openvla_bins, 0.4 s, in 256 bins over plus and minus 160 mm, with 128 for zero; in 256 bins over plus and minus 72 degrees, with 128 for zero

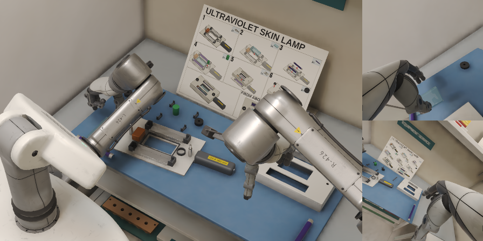R 165 110 1251, -2 72 70, 60 -55 58, 104, tips 9 -10 133, 25 112 135, 7 113 135, -11 113 131. L -219 -35 1789, -2 72 70, 86 36 -35, 60, tips 12 -13 134, 26 -89 136, 7 -89 136, -11 -43 72. Base. Camera 1315, 2 -72 -70

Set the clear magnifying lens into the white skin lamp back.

128 128 128 128 128 128 255 128 128 128 128 128 128 128 128 128 128 128 128 127 145 143 128 129 129 147 128 128 128 128 128 128 128 128 128 128 128 128 128 128 128
